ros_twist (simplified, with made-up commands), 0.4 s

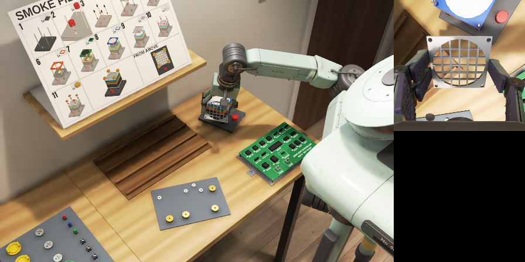R 693 -20 136, 24 1 -97, -67 -72 -17, 79. Base. Camera -129 732 1164, 54 -44 -71, -62 -78 1

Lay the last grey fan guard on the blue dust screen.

twist: {linear: {x: 0.087, y: -0.095, z: 0.021}, angular: {x: 0.10, y: 0.30, z: -0.55}}
gripper: {position: 0.071}
cmd_vel: {linear: {x: 0.000, y: 0.000}, angular: {z: 0.000}}
